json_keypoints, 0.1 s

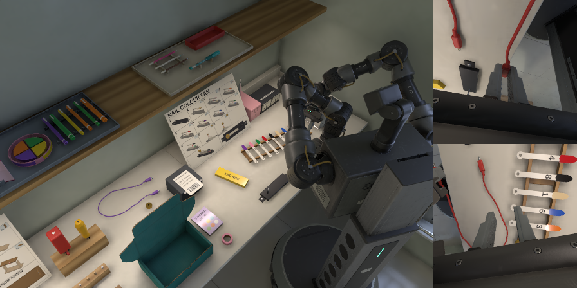R 417 71 870, -19 29 -94, 83 55 0, 30. L 246 88 807, -25 38 -89, -82 -57 -2, 11. Base. Camera -581 757 2030, 65 -17 -74, -25 -97 0
{"right": {"points": [439.9, 36.6, 982.4, 396.1, 57.1, 869.7, 437.8, 84.7, 869.6]}, "left": {"points": [276.0, 41.9, 913.8, 233.5, 79.2, 806.9, 258.6, 96.8, 807.4]}, "base": [0.0, 0.0, 0.000]}

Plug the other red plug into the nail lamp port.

{"right": {"points": [399.4, 63.6, 956.2, 355.8, 84.2, 843.5, 397.5, 111.8, 843.6]}, "left": {"points": [246.1, 30.9, 950.0, 214.4, 74.5, 842.3, 231.3, 85.8, 843.8]}, "base": [-0.1, 0.0, 0.000]}
